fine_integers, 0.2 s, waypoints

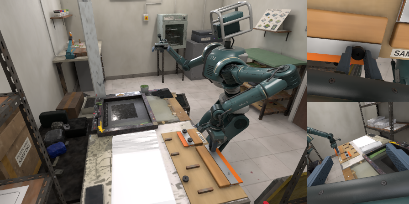R 467 -229 375, 7 100 -7, 100 -8 -5, 110. L 174 508 46, 0 1 -100, 16 -99 -1, 25. Base. Camera 406 1254 701, 7 -88 -47, -100 -7 -2
46685,-22886,37486,-13374,-11845,-11916,11000,17398,50803,4641,-31222,-2540,-37,2541,0,0,0

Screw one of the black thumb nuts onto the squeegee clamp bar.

46674,-22893,37488,-13372,-11845,-11917,11000,17414,50783,4733,-31185,-2558,-49,1979,8,91,7
